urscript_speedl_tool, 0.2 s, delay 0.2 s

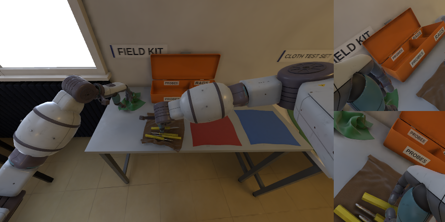R -26 593 440, -2 99 -10, 10 10 99, 0, tips 24 43 133, 27 72 136, 9 56 79. L -229 442 512, 11 97 23, -41 25 -88, 29, tips 21 -33 153, 30 -83 155, 6 -83 155. Base. Head 0 45. Camera 1446, 0 71 71, 100 0 0

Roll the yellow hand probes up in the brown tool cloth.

speedl(in_tool([0.001, -0.005, 0.022, 0.11, 0.01, 0.18]), a=5) # right
rq_move(255) # right
set_thumb([0.000, 0.000, 0.000]) # right
set_index([0.000, 0.000, 0.000]) # right
set_middle([0.000, 0.000, 0.000]) # right
speedl(in_tool([0.000, 0.000, 0.000, 0.00, 0.00, 0.00]), a=5) # left
rq_move(192) # left
set_thumb([0.000, 0.000, 0.000]) # left
set_index([0.000, 0.000, 0.000]) # left
set_middle([0.000, 0.000, 0.000]) # left
set_base([0.000, 0.000, 0.00])
set_head([0.00, 0.00])
